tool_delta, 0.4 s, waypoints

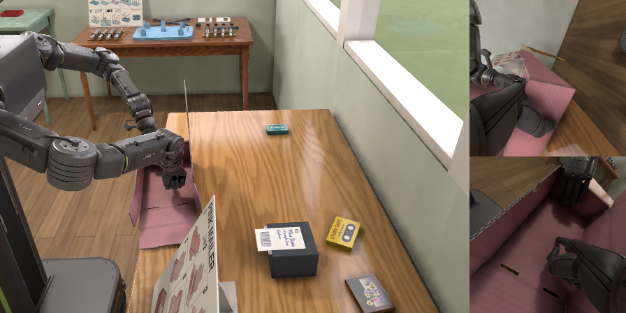R -199 763 997, 0 93 -37, 0 37 93, 0, tips 24 69 70, 23 121 81, 4 34 54, -9 32 49, -24 30 46. L -260 765 1207, 48 88 2, -3 0 100, 7, tips 11 -28 104, 18 -47 105, 4 -48 104, -10 -47 102, -24 -47 92. Base. Camera 1567, 0 53 85, 100 1 0

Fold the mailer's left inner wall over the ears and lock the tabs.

R498501502501500500500t500500500i500500500m500500500r500500500l500500500 L497504502500498500493t502493498i500503499m500500500r500501500l501500500 B500500500
